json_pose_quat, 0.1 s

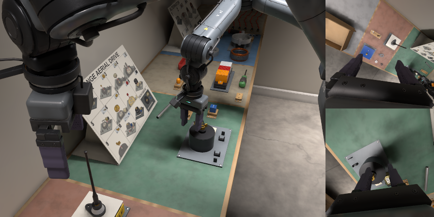R 446 -145 105, 0 0 -100, 96 -27 0, 46. L 524 392 436, 11 -5 -99, 33 -94 8, 94. Base. Camera 259 680 750, 28 -78 -57, -95 -33 -1
{"right": {"position": [0.446, -0.145, 0.105], "rotation": [0.001, -0.795, -0.606, 0.002], "gripper": 0.046}, "left": {"position": [0.524, 0.392, 0.436], "rotation": [0.033, 0.984, 0.171, 0.048], "gripper": 0.094}, "base": [0.000, 0.000, 0.000]}

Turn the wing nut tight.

{"right": {"position": [0.447, -0.146, 0.105], "rotation": [-0.001, -0.794, -0.608, 0.002]}, "left": {"position": [0.525, 0.392, 0.436]}}
